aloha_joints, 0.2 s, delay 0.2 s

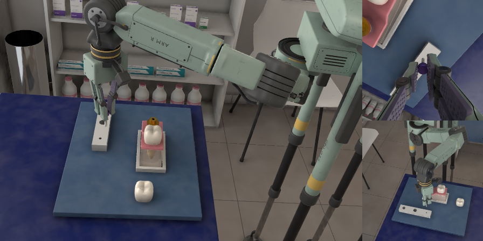R joints -72 117 83 82 64 100 -147, 706 242 133, 0 0 -100, 73 68 0, 13. Torso joints 576. Camera 524 1002 725, 0 -79 -62, -99 -9 11
[-1.264, 2.047, 1.452, 1.431, 1.111, 1.738, -2.559, 0.11, 0.576]

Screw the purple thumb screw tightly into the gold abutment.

[-1.425, 1.985, 1.181, 1.632, 1.107, 1.901, -2.692, 0.00, 0.577]
